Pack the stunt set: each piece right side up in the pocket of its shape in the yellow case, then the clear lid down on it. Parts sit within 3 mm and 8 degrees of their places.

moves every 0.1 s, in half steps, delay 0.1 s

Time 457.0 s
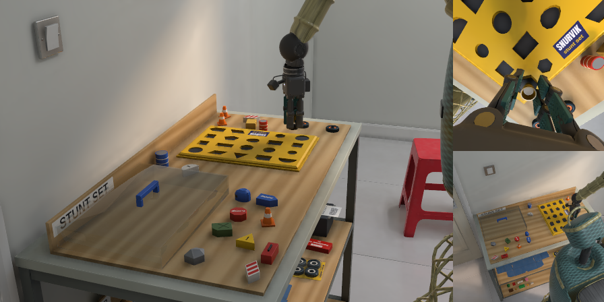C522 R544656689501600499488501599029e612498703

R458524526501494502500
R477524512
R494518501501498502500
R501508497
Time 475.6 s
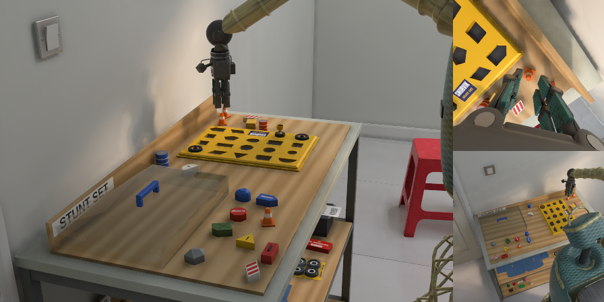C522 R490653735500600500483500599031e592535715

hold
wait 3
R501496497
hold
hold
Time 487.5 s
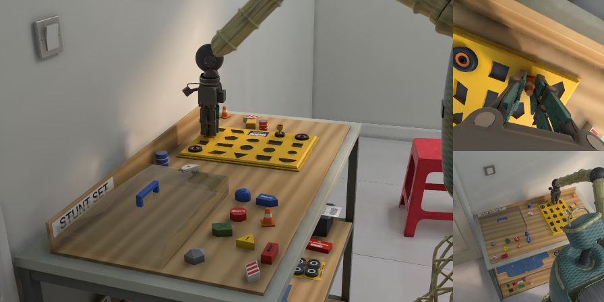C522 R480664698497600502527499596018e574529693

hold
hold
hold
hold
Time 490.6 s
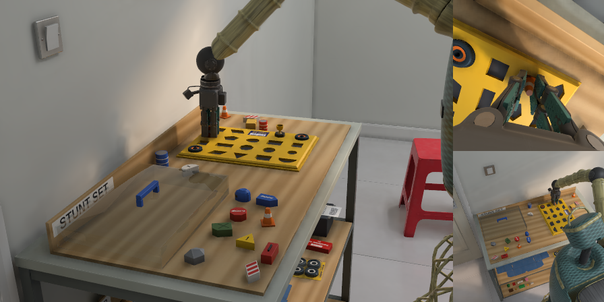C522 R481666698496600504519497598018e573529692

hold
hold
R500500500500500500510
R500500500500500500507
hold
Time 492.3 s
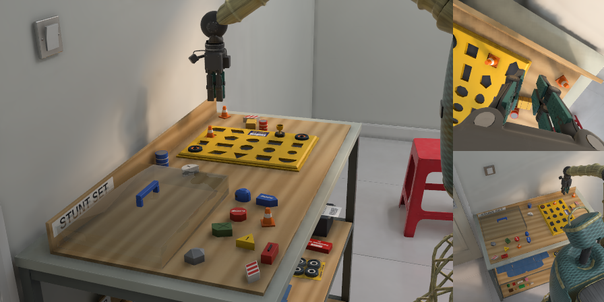C522 R487644731500600500519501598025e589527708

R522516607e516540537
R518524590e509540530
R511530564e501538521
R507528538e497530514
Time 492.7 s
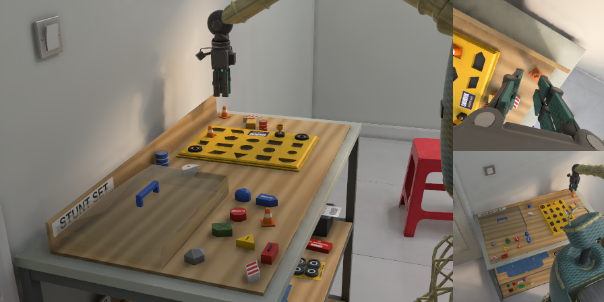C522 R491649751500600499519501598031e592536715

R503524517
R501516506
hold
hold
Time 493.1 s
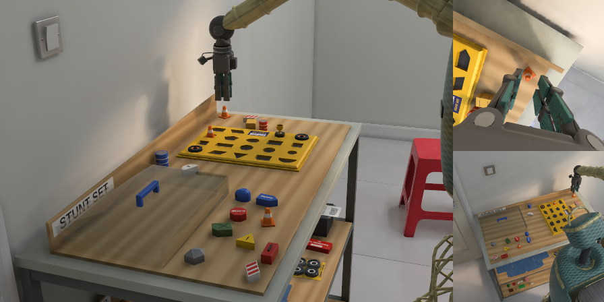C522 R492653753500600500519500598031e591539716

hold
hold
hold
R498498497
hold
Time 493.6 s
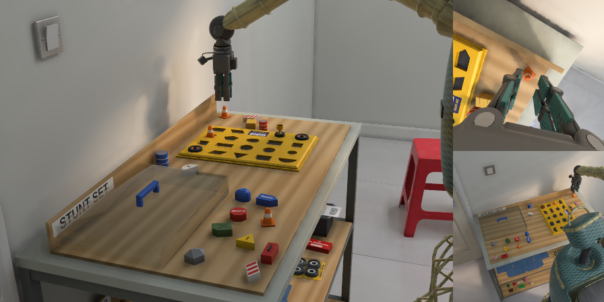C522 R491653753500600500519500598031e591539716

hold
hold
R503518498
R505538497
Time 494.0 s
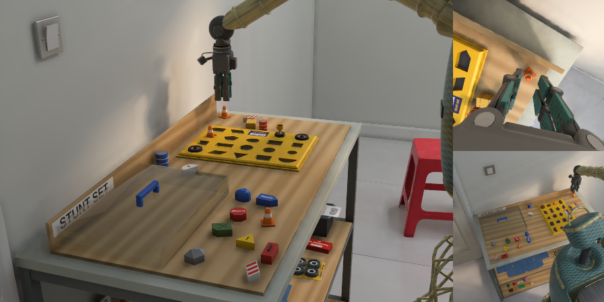C522 R491654753500600500519500598031e591539716

R503556498
R500560500
R499550498
R501530497500500500479
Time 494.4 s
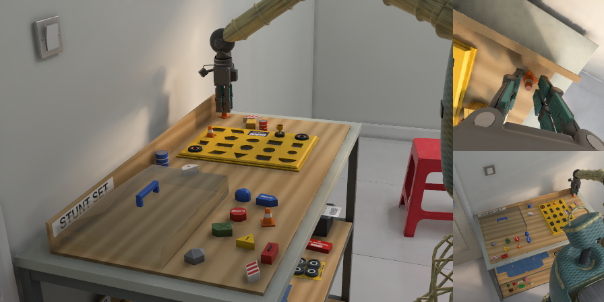C522 R492666753500600500519500598031e588545716

R501510497
hold
R500500500
R500500500
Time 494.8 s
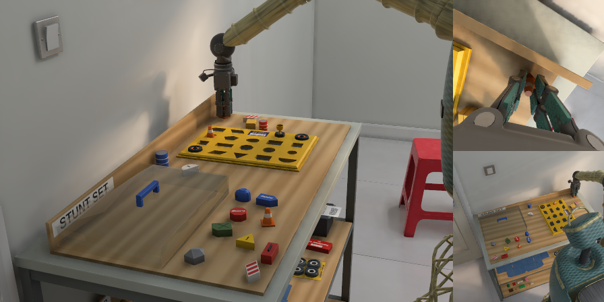C522 R492668753500600500519500598018e588546716

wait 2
R499470494
R496440482500496500500e515464498
R488424444500488500500e510446486
R481432406502484499500e499440472
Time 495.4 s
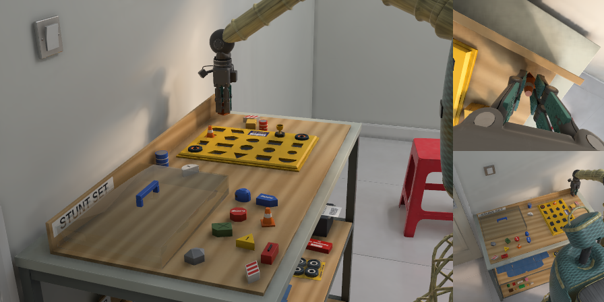C522 R491660750500600500517500599018e590539715

R473452380502480499500
R471474370499476498500
R470488368499474498500
R470496368500474500500e469478458
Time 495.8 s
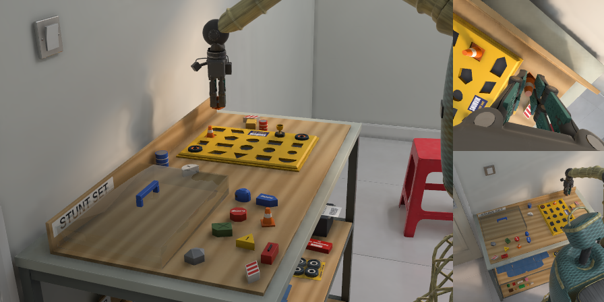C522 R485651725500600501501499600018e585529706

R469500366498476501500
R470502368498478501500
R473506378499480498500
R476514390499484498500e465502458
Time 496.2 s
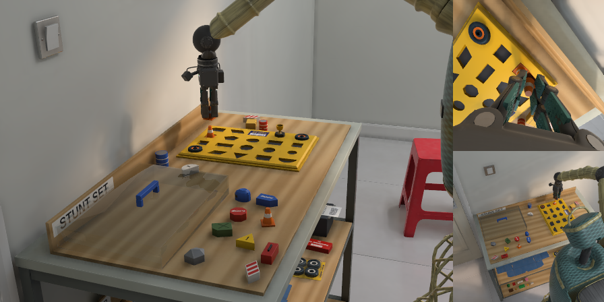C522 R479652697500600501483499599018e577526695

R485530427498490501500e471514476
R492544465e478522488
R498540489
R499528498
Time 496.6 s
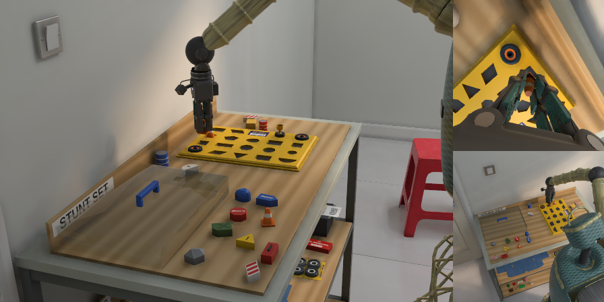C522 R476659683500600500477500597018e572530691

R500510500
hold
hold
hold
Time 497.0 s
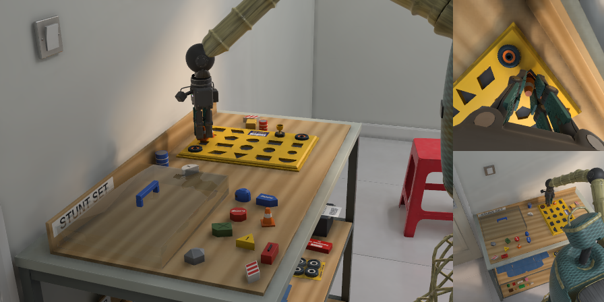C522 R476661683500600500477500597018e571530691

hold
hold
hold
R501500502
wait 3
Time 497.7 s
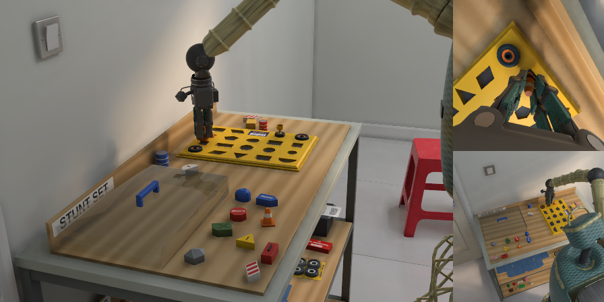C522 R476661684500600500477500597018e571530691

hold
R496502498500496500500
R494506499
R497510499500496500500
R499510498
R500508500
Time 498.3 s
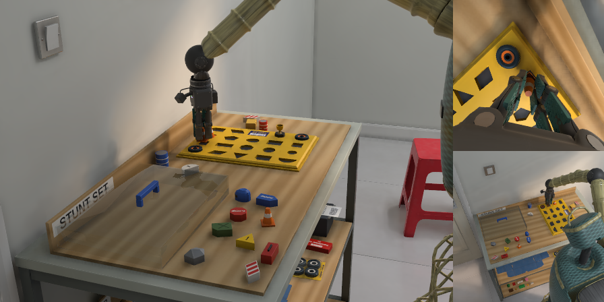C522 R475663683500600500474500597018e570532691

R500508500
R500508500
R499510498
R499510498
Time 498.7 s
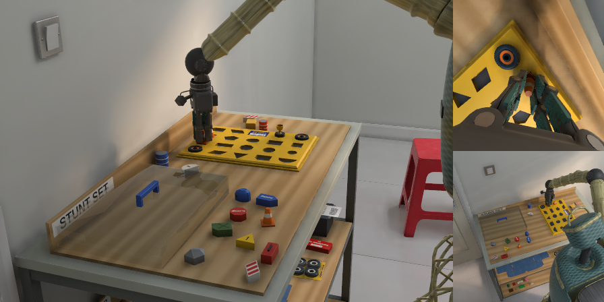C522 R475665684500600500474500597018e570533691

R502508499
R502504499
hold
hold
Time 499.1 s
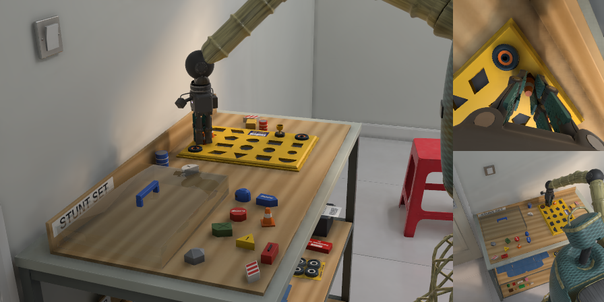C522 R475666683500600500474500597018e569534691

R499500498500500500510
R500500500500500500507
hold
hold
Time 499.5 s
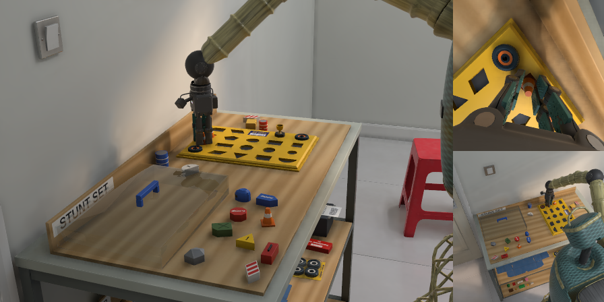C522 R475667684500600500474500597025e569534691

R501484497
R501458497
R501424502e525458503
R504394507500502500500e538444507
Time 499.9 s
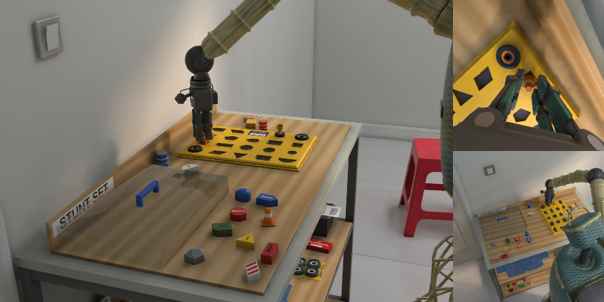C522 R475658684500600500474500597025e572529691

R523404530500506500500e548446520
R551442570502514499500e559460538
R570480598499520498510
R575494609499524498500
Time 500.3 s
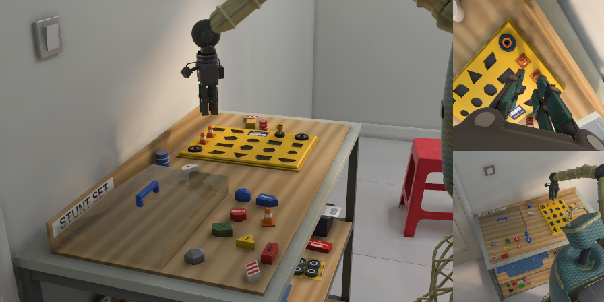C522 R484644696500600500483500599030e585520699

R577498608500528500500
R576498603500530500500e563488548
R575502602502528499500e561496549
R573512603501528497500
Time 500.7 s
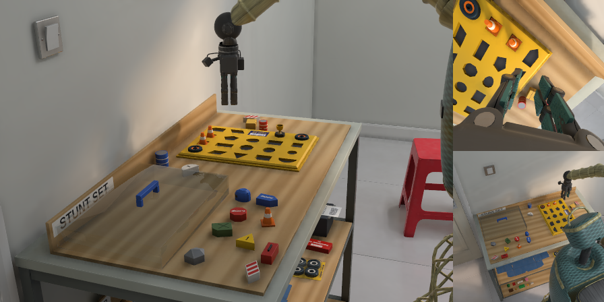C522 R501644719499600500504500600035e599517709

R569524599499526498500
R560534585500522500500
R546544563502516499500
R530550540502512499500
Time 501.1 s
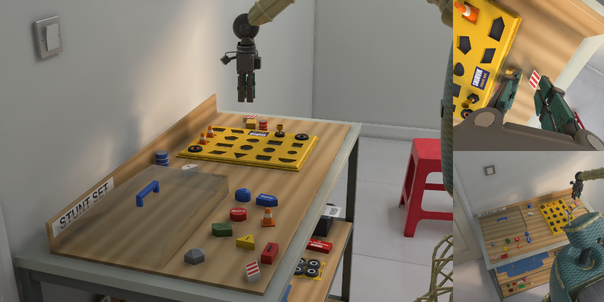C522 R513650736500600499520501598035e606519716

R513546520502508499500
R507532507
R503516501e498510504
R501504497
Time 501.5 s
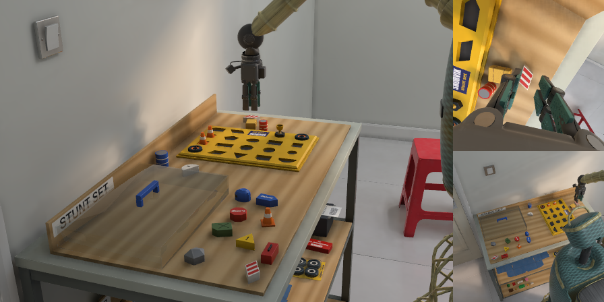C522 R516659740500600500524500597035e606524719

hold
R499498498500502500500
hold
hold
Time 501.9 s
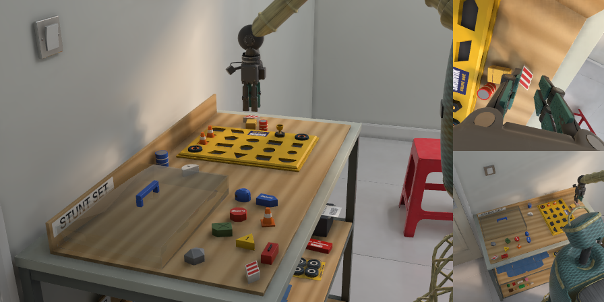C522 R516659740500600500525500597035e606524719

hold
R497518492500500500497
R497536488500502500500
R498544489
R500536496501500502483
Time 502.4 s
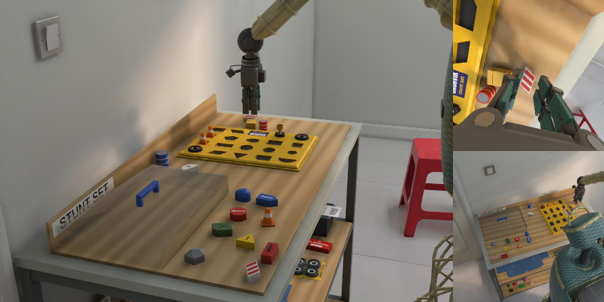C522 R515664739500600500526500597032e602527718

R502520499501500502500
R502508499
hold
hold
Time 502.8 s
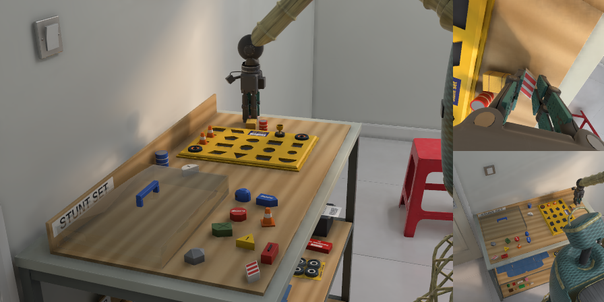C522 R515667739500600500526500597025e601528718

hold
R502480499
R500450496e522472498
R491426470e518458487
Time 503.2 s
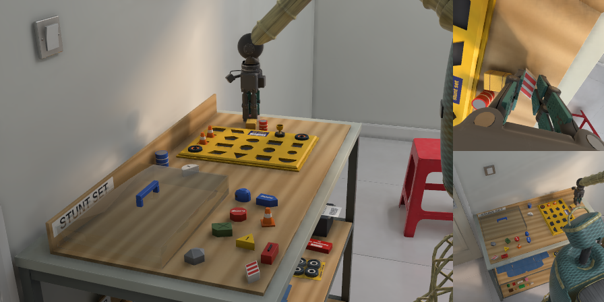C522 R515662739500600500526500597025e604525718

R481424439e500450469
R465448406502502499500e475454452
R456478384499504498500
R454496373499504498500
